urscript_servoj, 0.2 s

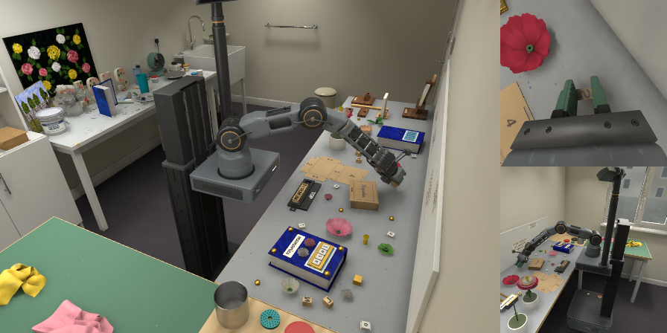R joints -18 67 64 62 30 87, 671 291 856, 32 58 -75, 88 -48 2, 25. Torso joints 541. Base. Camera 653 -1017 1677, -39 76 -53, 90 43 -5
servoj([-0.3217, 1.1755, 1.1161, 1.0749, 0.5288, 1.5099])
rq_move(187)
set_torso([0.541])
set_base([0.000, 0.000, 0.0000])

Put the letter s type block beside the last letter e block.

servoj([-0.3220, 1.0448, 1.2570, 0.9977, 0.5531, 1.4413])
rq_move(201)
set_base([0.000, 0.000, -0.0003])
